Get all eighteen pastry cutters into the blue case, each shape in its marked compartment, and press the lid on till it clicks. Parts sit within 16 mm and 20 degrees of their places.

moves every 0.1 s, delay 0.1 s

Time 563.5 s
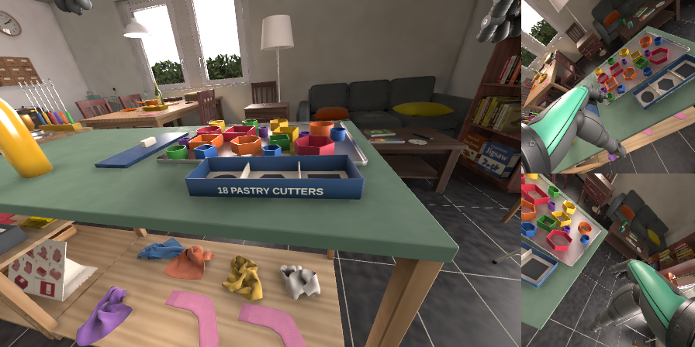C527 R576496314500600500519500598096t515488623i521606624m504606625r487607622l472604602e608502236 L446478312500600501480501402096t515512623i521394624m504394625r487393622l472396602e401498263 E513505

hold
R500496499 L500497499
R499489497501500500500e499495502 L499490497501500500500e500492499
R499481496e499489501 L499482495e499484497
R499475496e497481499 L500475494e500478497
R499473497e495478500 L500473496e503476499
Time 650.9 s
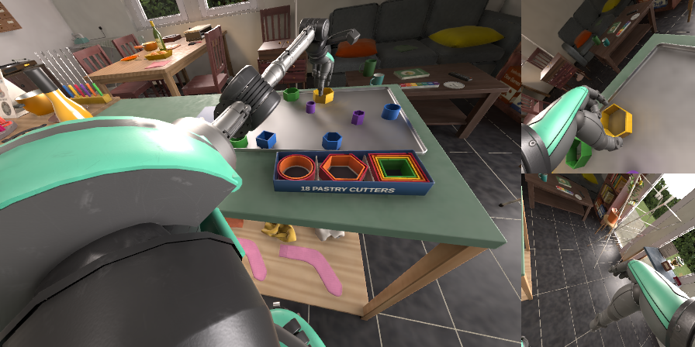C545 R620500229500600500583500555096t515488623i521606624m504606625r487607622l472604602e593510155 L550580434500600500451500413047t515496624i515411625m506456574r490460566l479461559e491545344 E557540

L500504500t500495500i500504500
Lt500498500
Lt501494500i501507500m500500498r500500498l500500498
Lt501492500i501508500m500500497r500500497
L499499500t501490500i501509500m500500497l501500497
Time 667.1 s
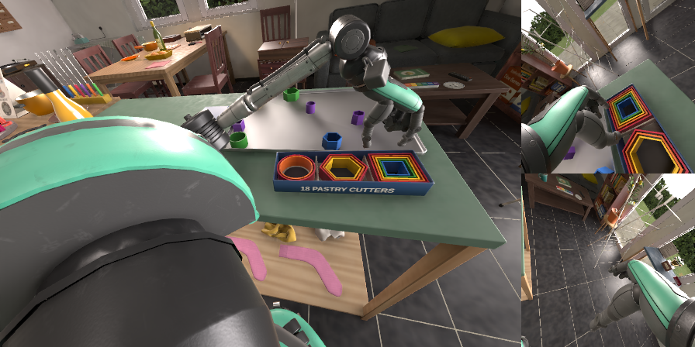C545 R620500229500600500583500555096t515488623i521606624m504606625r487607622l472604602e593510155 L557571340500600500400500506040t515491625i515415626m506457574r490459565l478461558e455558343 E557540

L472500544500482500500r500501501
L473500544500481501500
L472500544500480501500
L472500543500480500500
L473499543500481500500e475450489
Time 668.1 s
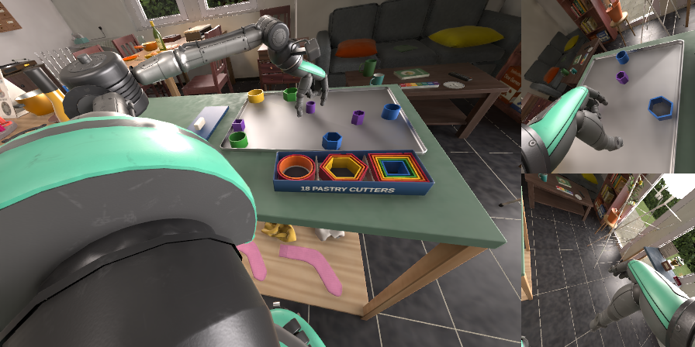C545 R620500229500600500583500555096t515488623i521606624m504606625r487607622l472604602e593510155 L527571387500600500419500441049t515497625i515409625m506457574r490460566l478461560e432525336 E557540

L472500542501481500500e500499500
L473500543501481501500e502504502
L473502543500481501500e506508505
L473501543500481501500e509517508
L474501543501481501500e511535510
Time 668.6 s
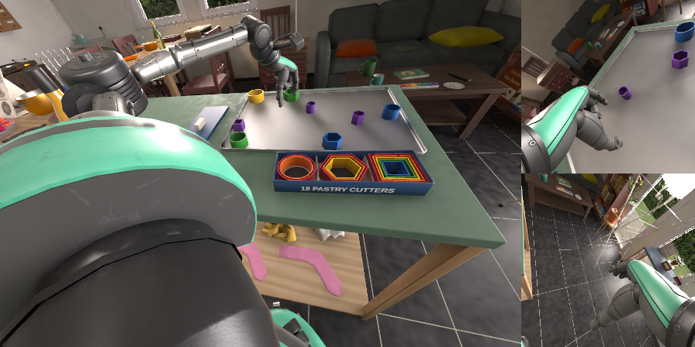C545 R620500229500600500583500555096t515488623i521606624m504606625r487607622l472604602e593510155 L513570410500600500444500417049t515497625i515409625m506457574r490460566l478461560e433529337 E557540

Re501501501 L473501542501481501500e519554512
L473502542500481500500e528552512
L476500542500481500500
L476502542500482501500
L476502545501484502500
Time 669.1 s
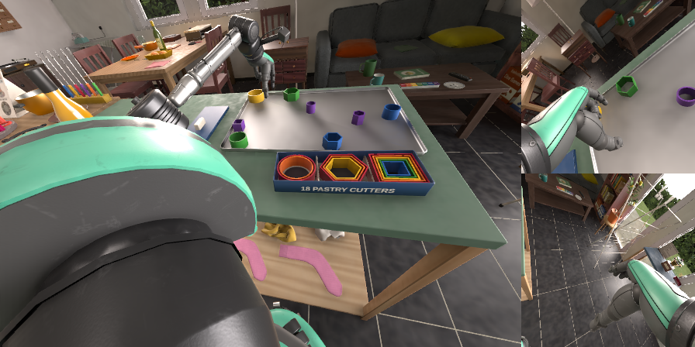C545 R620500230500600500583500555096t515488623i521606624m504606625r487607622l472604602e594511155 L498571433501600500477500403049t515497624i515409625m506457574r490460566l478461560e448549343 E557540

L477504544501488502500
L480507539501493501500
L485509528501496501500
L492510515
L497507507
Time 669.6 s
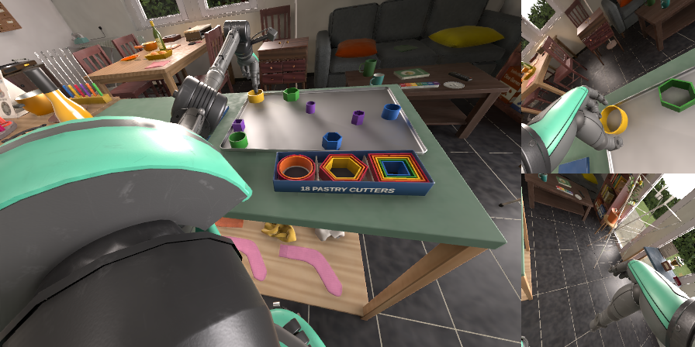C545 R620500229500600500583500555096t515488623i521606624m504606625r487607622l472604602e594511155 L486575452501600499494499400049t515497625i515409625m506457574r490460566l478461560e467543347 E557540

L500503503
L501501501
hold
hold
hold
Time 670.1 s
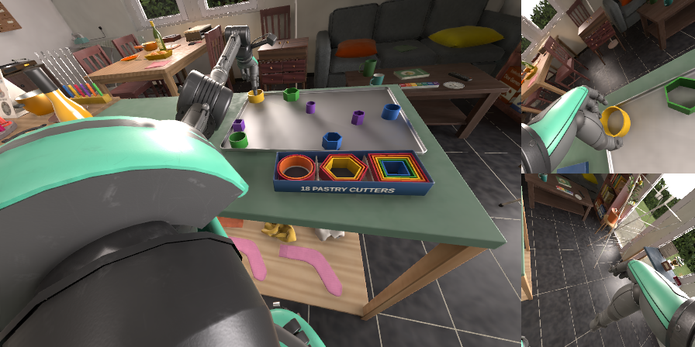C545 R620500229500600500583500555096t515488623i521606624m504606625r487607622l472604602e594511155 L485577453500600500494500400049t515497625i515409625m506457574r490460566l478461560e468543347 E557540

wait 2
L496499502
L494500503
L496505502
L499509500t500498500i500502500
L500509500t500496500i500504500
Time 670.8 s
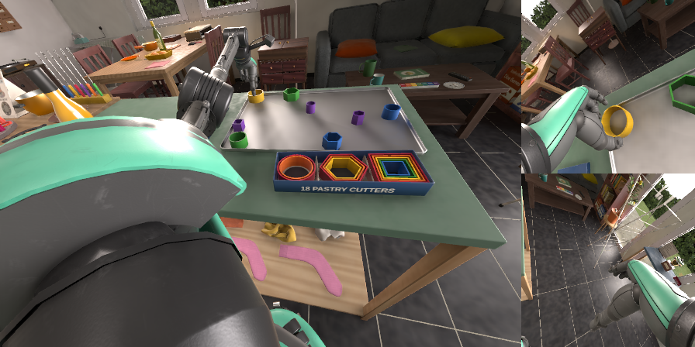C545 R620500230500600500583500555096t515488623i521606624m504606625r487607622l472604602e594511155 L484579454500600500494500400048t515496624i515409625m506457574r490460566l478461560e469543347 E557540

L499507500t500496500i500504500
Lt500496500i500504500
Lt500499500i501500500
L500500500t500496500i500504500m500500499r500500499l501500499
Lt501492500i501509500m500500497r500500497l501500497
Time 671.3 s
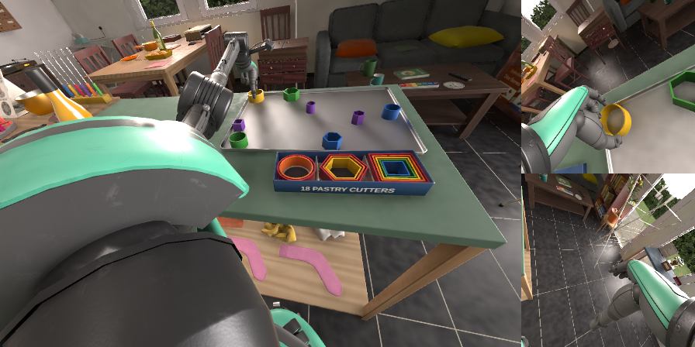C545 R620500229500600500583500555096t515488623i521606624m504606625r487607622l472604602e594511155 L484581454500600500494500400043t515493624i515413625m506457574r490460566l478461560e468544347 E557540

hold
L500499500t500491500i500509500m500500497r500500497
L500494500m500500497r500500497l501499497
L500487499t500491500i500508500m500500497r500500497
L501476495m500500497r500500497
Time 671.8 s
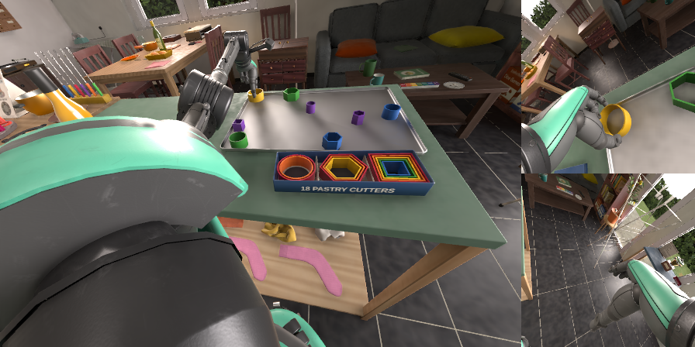C545 R620500229500600500583500555096t515488623i521606624m504606625r487607622l472604602e594511155 L484578454500600500494500400041t515492625i515415625m506457569r490460561l479460555e469542347 E557540

L501469491500501500500m500500497r500500497l500500498
L502476482500503500500e469510496
L504487472500506500500m500500497r500499497l500500498e451513491
L506495465500508500500e444504488
L506497463499512499500e445487484
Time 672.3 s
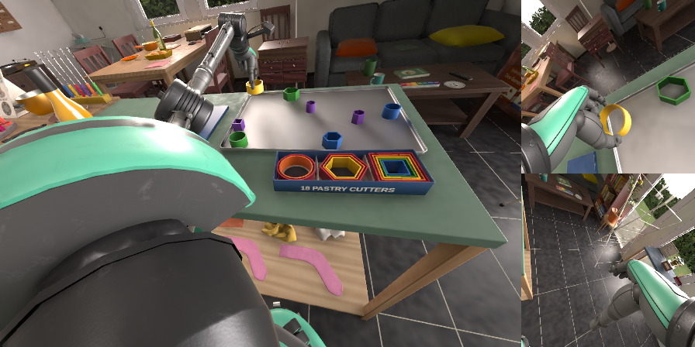C545 R620500229500600500583500555096t515488623i521606624m504606625r487607622l472604602e594511155 L486568443499600502486501401041t515492625i515415625m506457565r491460558l479460552e450545344 E557540

L506499461499516499500m500499498r499499499l500499499
L508498461499519499500
L510498462499520499500
L509498463499519499500t501491500m500499499r500498499l500499499
L508499463499519498500
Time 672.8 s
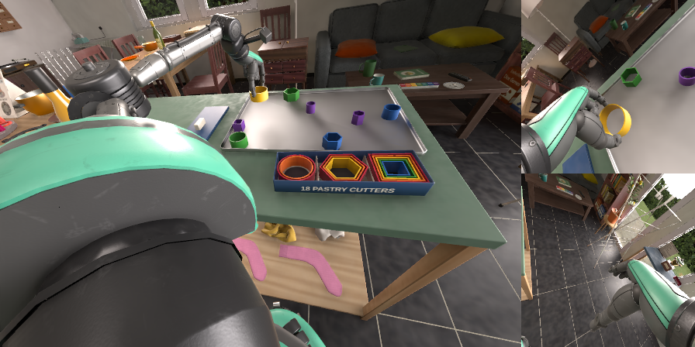C545 R620500230500600500583500555096t515488623i521606624m504606625r487607622l472604602e594511155 L491568422499600501455500411041t515492625i515415625m506455563r490458557l478459551e429526334 E557540

L508499464499519498500
L508498464500519499500
L508498464500519499500
L508498464499519499500
L508498464499519499500
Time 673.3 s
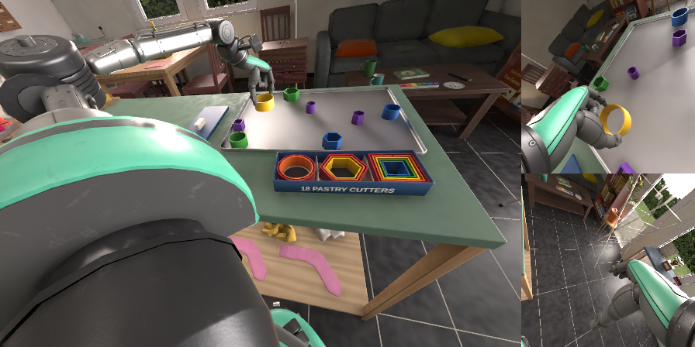C545 R620500229500600500583500555096t515488623i521606624m504606625r487607622l472604602e594511155 L496568403500600500427500432042t515491625i515415626m506455562r490457556l478458551e421518325 E557540

L509499464500520499500
L509499464500520499500
L508498464500519500500
L508498464500519500500
L508498464500519499500
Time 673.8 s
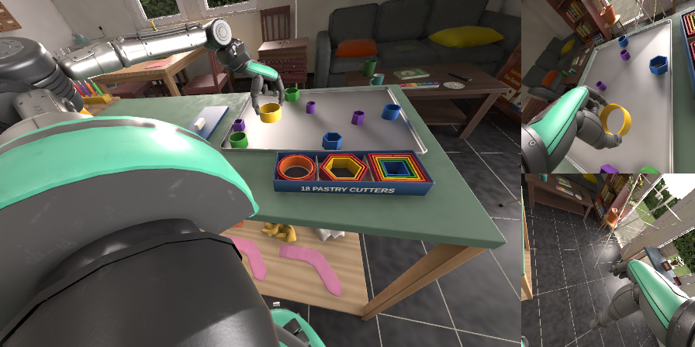C545 R620500230500600500583500555096t515488623i521606624m504606625r487607622l472604602e594511155 L500568383499600501408500461042t515491625i515415626m506455562r490457556l478458551e416517320 E557540

L509499464499519499500
L509499464499519500500
L508500464500519500500
L508499464500519500500
L509499464499519500500
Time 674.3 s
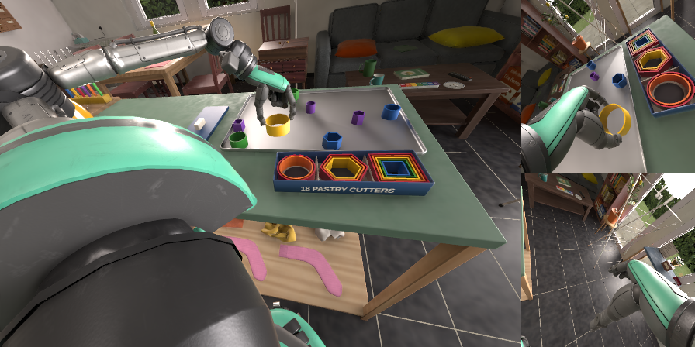C545 R620500229500600500583500555096t515488623i521606624m504606625r487607622l472604602e594511155 L505568364500600501400500495042t515491625i515415626m506455562r490457556l478458551e413519317 E557540

L509499464499519500500
L509500461500519499500
L509500459500519499500
L509501459499515500500
L509503461499510500500
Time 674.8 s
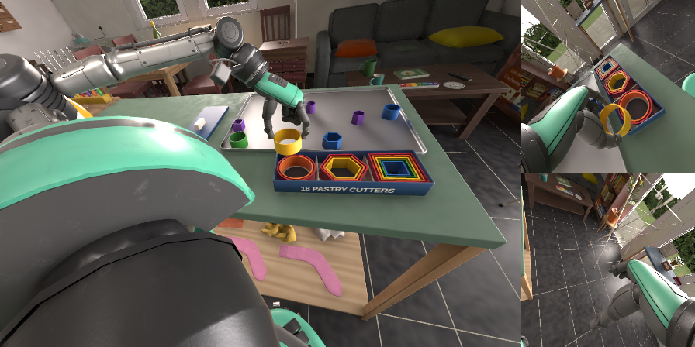C545 R620500229500600500583500555096t515488623i521606624m504606625r487607622l472604602e594511155 L510569343500600501404500528042t515491625i515415626m506455562r490457556l478458551e413521317 E557540

L507504472
L503504484
L501503493499500500500
hold
L501500499
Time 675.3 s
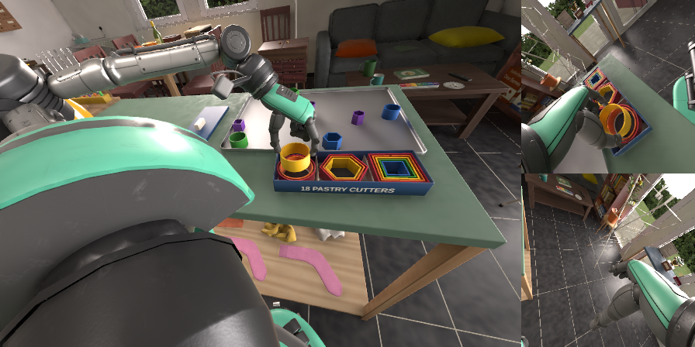C545 R620500230500600500583500555096t515488623i521606624m504606625r487607622l472604602e594511155 L512570334500600500405500532042t515491625i515415626m506455562r490457556l478458551e412521316 E557540

hold
hold
hold
L499500500
hold
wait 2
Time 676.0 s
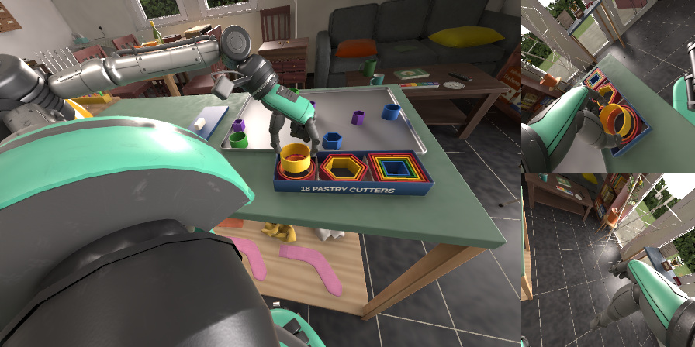C545 R620500229500600500583500555096t515488623i521606624m504606625r487607622l472604602e594511155 L512571334500600500405500532042t515491625i515415626m506455562r490457556l478458551e412521316 E557540

L501502500
L501504501
L500507501
L500510500
L500512500
L499512500t500494500i501507500
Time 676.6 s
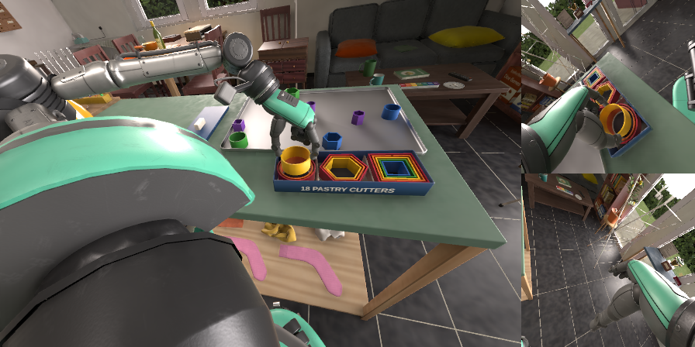C545 R620500229500600500583500555096t515488623i521606624m504606625r487607622l472604602e594511155 L512574334500600500405500532042t515491625i515415626m506455562r490457556l478458551e413521317 E557540

L500509500t500498500i500502500
L500506500t500501500i500499500
L500504500t500501500i500498500
Lt500502500i500498500
Lt500502500i500498500
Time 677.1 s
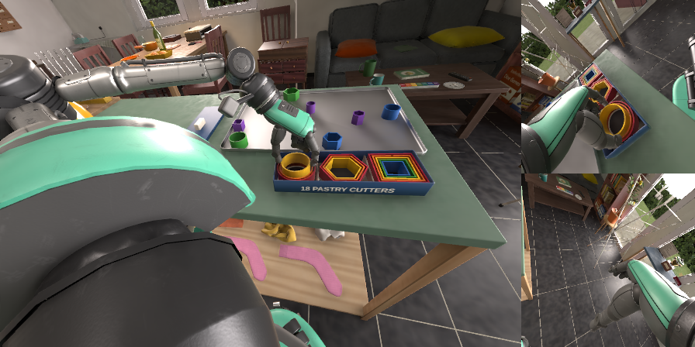C545 R620500229500600500583500555096t515488623i521606624m504606625r487607622l472604602e594511155 L512578334500600500405500532044t515493625i515413625m506455562r490457556l478458551e413521317 E557540

hold
Li500498500m500501503r500501502l500501501
Lt500501500m500501506r500503503l501503503
L500497500t500501500m500500507r500502506l501502505
L500493500m500500506r500501504
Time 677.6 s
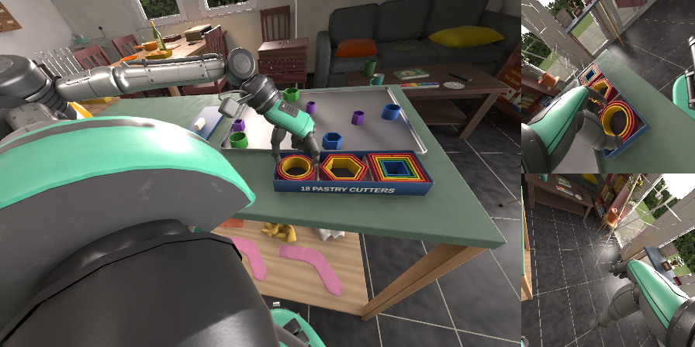C545 R620500229500600500583500555096t515488623i521606624m504606625r487607622l472604602e594511155 L512578334500600500405500532047t515495625i515410626m506456566r490459558l478460553e413521317 E557540

L496488503t500501500m500500505r500500503
L489485511500499500500m500501504r500500502l500499503
L481486520500495500500t500497500i500504500m500501503r500500505l500500504
L472490528500490500500
L467495534500486500500i500504500m500500501
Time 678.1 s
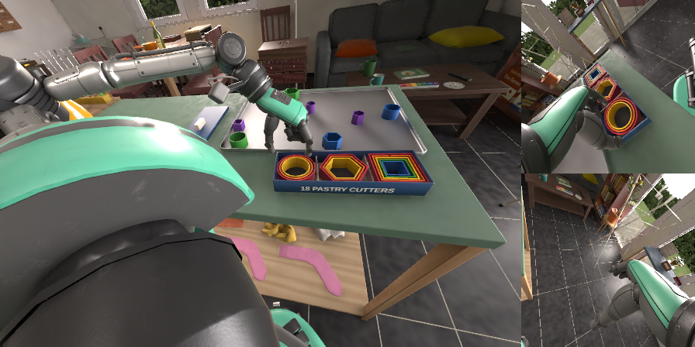C545 R620500229500600500583500555096t515488623i521606624m504606625r487607622l472604602e594511155 L506572340500600500404500527045t515494625i515412626m506457573r490460565l479461559e409520312 E557540

L465498536500485501500t500501500i500501500
L465500537500484501500t500496500i501505500m500500499r500500499l500500499
L465500537500484500500t500498500i500501500m500500501r500501500l501500500
L465501536501484500500t500497500i500504500m500500499r500500499
L465503535501484501500t500500499i500498500m500500501r500500501
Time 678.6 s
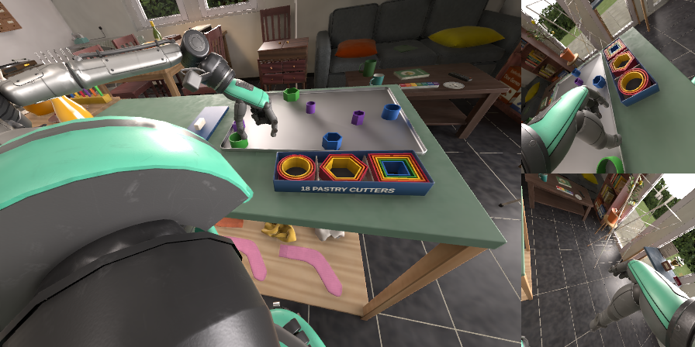C545 R620500229500600500583500555096t515488623i521606624m504606625r487607622l472604602e594511155 L488571360501600500400501499039t515491625i515417626m506457574r490460566l479461559e405518303 E557540

L468506533500486501500i500499500
L474509528500491501500t500501500
L481511520500495500500
L490510510
L496507503
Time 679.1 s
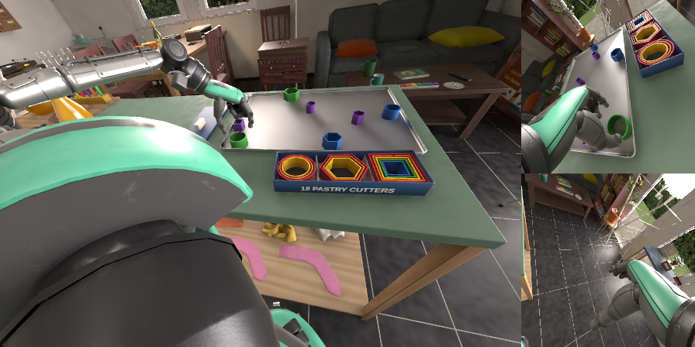C545 R620500229500600500583500555096t515488623i521606624m504606625r487607622l472604602e594511155 L474575374501600499402500480040t515491624i515416626m506457574r490460567l479461560e405519303 E557540

L499503501
hold
L500500500
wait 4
L499502498
L498505497
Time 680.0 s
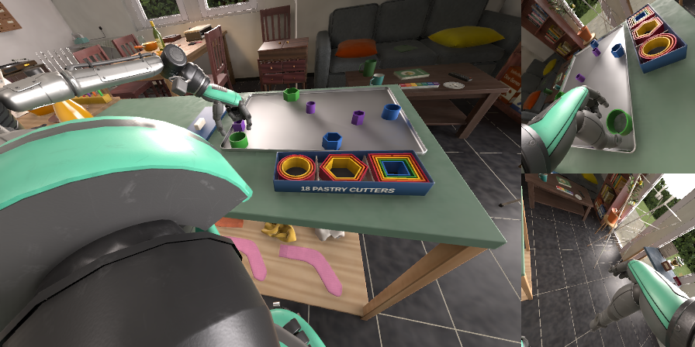C545 R620500229500600500583500555096t515488623i521606624m504606625r487607622l472604602e594511155 L473577374500600500402500480040t515491625i515416626m506457574r490460567l479461560e405519303 E557540

L499508498
L499511499t500498500i500502500
L500510500t500496500i500504500
L500508500t500496500i500504500
Lt500496500i500505500
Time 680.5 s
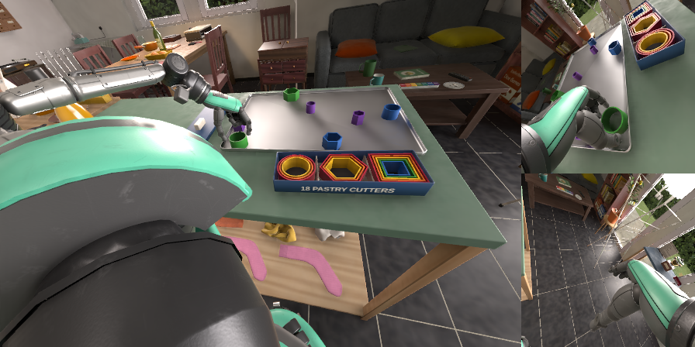C545 R620500230500600500583500555096t515488623i521606624m504606625r487607622l472604602e594511155 L473582374500600500402500480037t515489625i515418626m506457574r490460567l479461560e405520303 E557540

Lt500497500
Lt500501500i500501500
Lt500496500i500504500m500500499r500500499l500500499
L500499500t501492499i501508499m500500497r500500497l500500497
L500495500
L500489500t501490499i501509499m500500497r500500497
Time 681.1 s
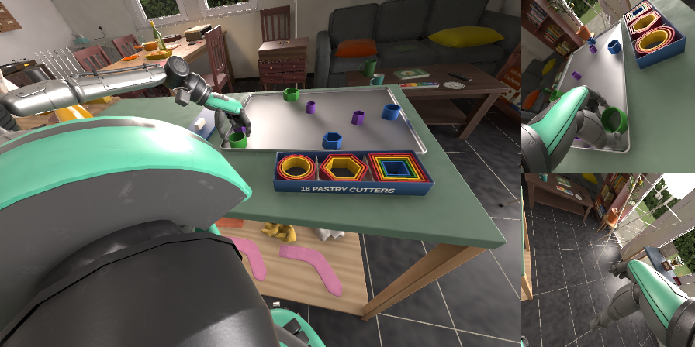C545 R620500229500600500583500555096t515488623i521606624m504606625r487607622l472604602e594511155 L473581374500600500402500480033t515487624i515422625m506457572r490460564l479461557e405520303 E557540

L500479499t500490499m500500497r500500497l501500498
L503472497500501500500m500500497l501500498
L514473486500505500500i500509499m500500497r500500497l500500498
L525480474500509500500m500500497r500500497l500500498
L530489469500513500500
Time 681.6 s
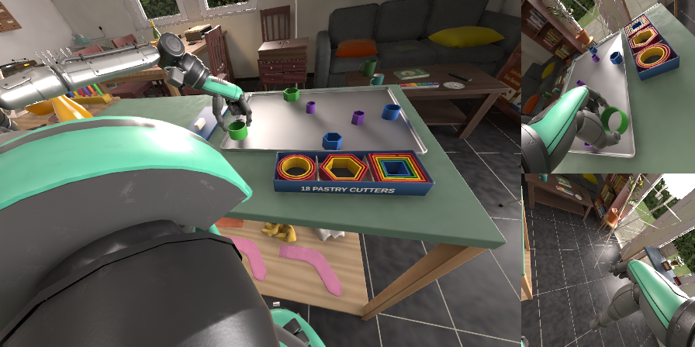C545 R620500230500600500583500555096t515488623i521606624m504606625r487607622l472604602e594511155 L478570368500600500401500487032t515487624i515422625m506456568r491460560l479461555e405518302 E557540

L531495469500516500500m500500497r500499497l500499498
L531498469500517500500
L530499469500517500500m500500497l500499498
L530500469499517500500m500499498r499499498
L530500469499517499500
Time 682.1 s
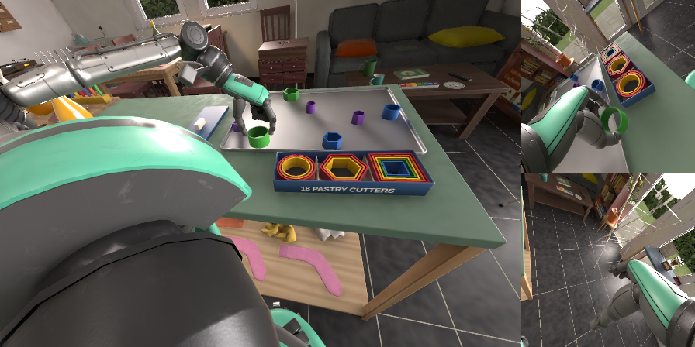C545 R620500229500600500583500555096t515488623i521606624m504606625r487607622l472604602e594511155 L495568351499600501402499517032t515487624i515422625m506456564r490459557l479459552e407520308 E557540

L530501469500517499500
L529501470500516500500m500499499r500498499l500499499
L527502473499513500500
L523503477499510500500
L516504484
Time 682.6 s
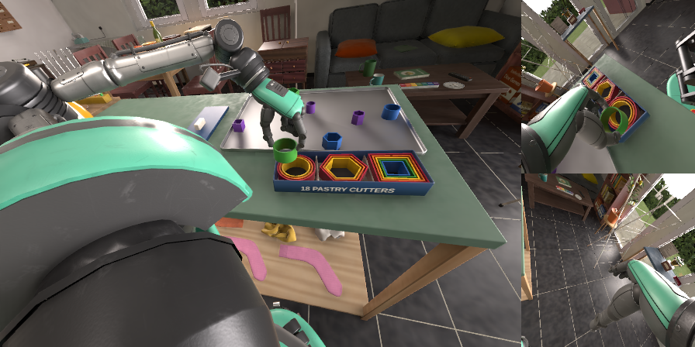C545 R620500230500600500583500555096t515488623i521606624m504606625r487607622l472604602e594511155 L509570337499600500409499542033t515487624i515422625m506455562r490457556l478458551e413524318 E557540

L508505491500502499500
L503503496
hold
hold
L501500500
hold
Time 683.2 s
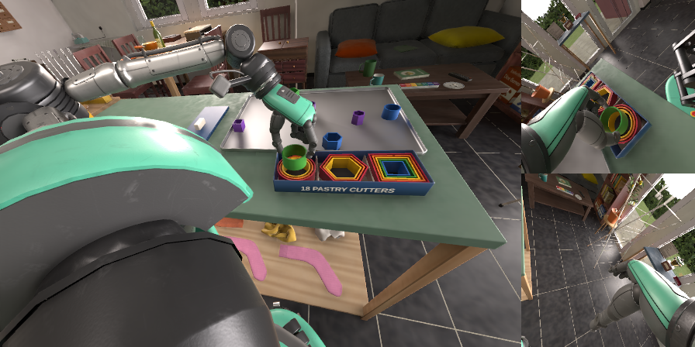C545 R620500229500600500583500555096t515488623i521606624m504606625r487607622l472604602e594511155 L512571334500600500410500544033t515487624i515422625m506455562r490457556l478458551e414524320 E557540

hold
hold
L501502500
L502504500
L502507500
L501510500
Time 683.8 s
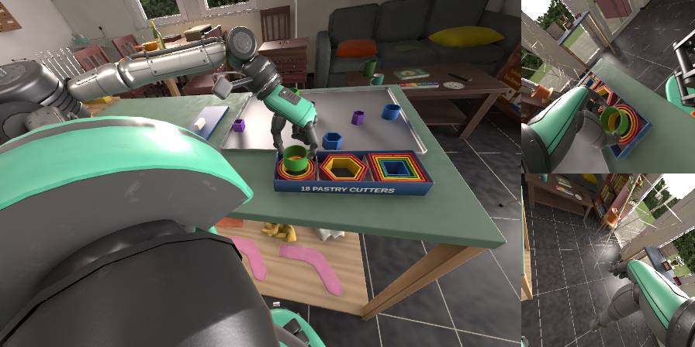C545 R620500229500600500583500555096t515488623i521606624m504606625r487607622l472604602e594511155 L513572334500600500410500544033t515487624i515422625m506455562r490457556l478458551e414524320 E557540

L500511500
L499511500t500493500i501507500
L499510500t500498500i500502500
L500507500t500501500i500499500
L500504500t500501500i500499500
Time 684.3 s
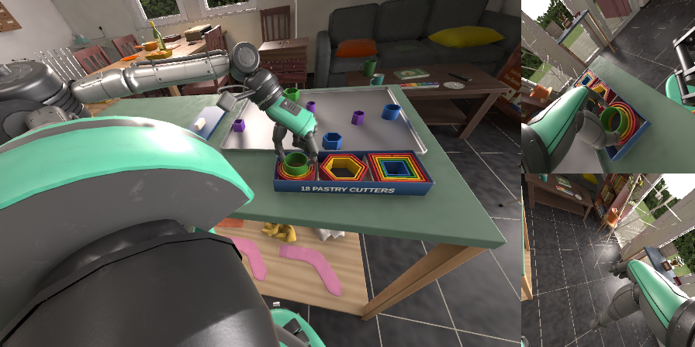C545 R620500229500600500583500555096t515488623i521606624m504606625r487607622l472604602e594511155 L513578334500600500410500544034t515487624i515421626m506455562r490457556l478458551e415524320 E557540

Lt500502500i500498500
Lt500502500i500498500
Lt500503500i500497500
Lt500502500i500497500m500501503r500501502l500501501
Lm500501506r500504503l501502505
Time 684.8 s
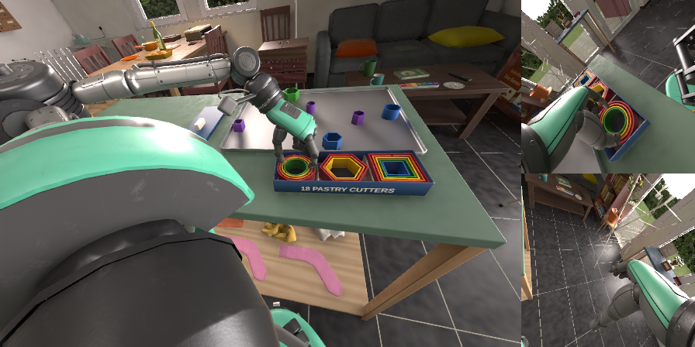C545 R620500229500600500583500555096t515488623i521606624m504606625r487607622l472604602e594511155 L513579334500600500410500544039t515490624i514418626m506455562r490457556l478458551e415524320 E557540

L500496500r500501505l500501504
L501491500m500500506r500501504l501502504
L507486504500499500500m500500506r500499505l500501505
L518483512500498500500r500501505
L530485520500494501500t500495500i500504500m500501504r500501505
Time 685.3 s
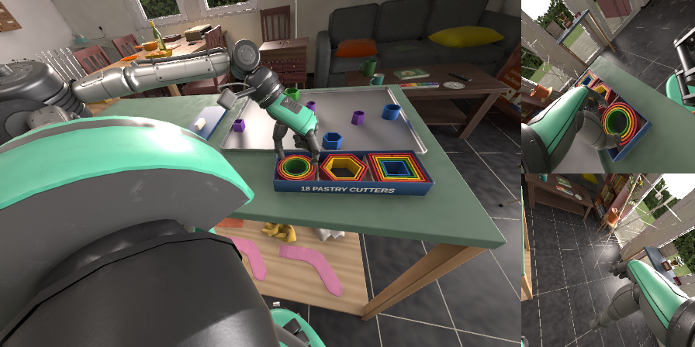C545 R620500229500600500583500555096t515488623i521606624m504606625r487607622l472604602e594511155 L515574336500600500410500543040t515491624i514416626m506456572r490459562l478461557e417525324 E557540

L540491527500488501500
L544497530500484500500i500505500m500500501
L544499529500481500500t501499500i501502500
L543500528501480500500t501495499i501506499m500500498r500499498l501500499
L543500529501480500500t500501500i500501500m500500499r500499500l501500500
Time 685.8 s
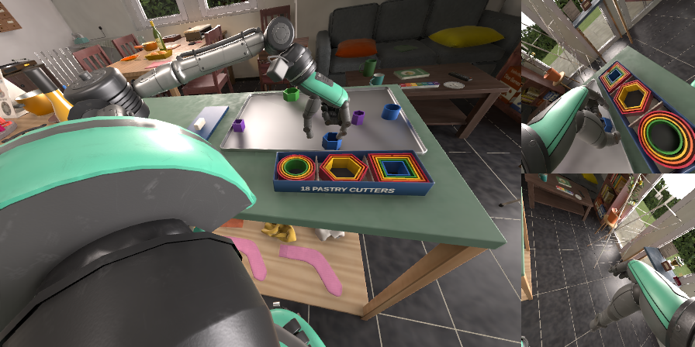C545 R620500229500600500583500555096t515488623i521606624m504606625r487607622l472604602e594511155 L536571350499600499402499519033t515486624i515421626m506456574r490460566l478461559e435536339 E557540

L544500529501481500500t500496500i500505500r500500499
L544500529501481500500t500501500i500497500m500500501r500500501l500500501
L544500529501480499500i500498500
L543501529502480500500
L543500529502480500500
